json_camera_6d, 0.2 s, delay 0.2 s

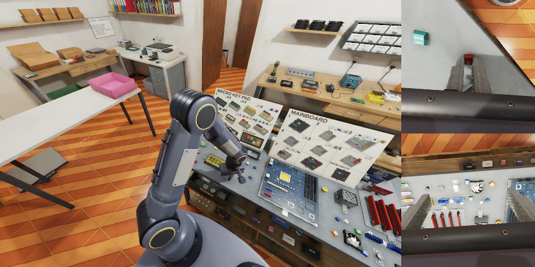R 586 316 287, 0 70 71, -86 -36 35, 110. L 149 233 712, 0 70 72, -99 12 -12, 11. Base. Camera 695, 0 -70 -71
{"right": {"position": [0.586, 0.316, 0.287], "rotation": [-0.506, 0.616, -0.604, -0.863, -0.361, 0.354], "gripper": 0.110}, "left": {"position": [0.149, 0.233, 0.712], "rotation": [0.168, 0.705, -0.689, -0.986, 0.121, -0.116], "gripper": 0.011}, "base": [0.000, 0.000, 0.000]}

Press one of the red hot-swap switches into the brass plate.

{"right": {"position": [0.586, 0.316, 0.287], "rotation": [-0.506, 0.616, -0.604, -0.863, -0.361, 0.354], "gripper": 0.110}, "left": {"position": [0.149, 0.233, 0.712], "rotation": [0.168, 0.705, -0.689, -0.986, 0.122, -0.116], "gripper": 0.000}, "base": [0.000, 0.000, 0.000]}
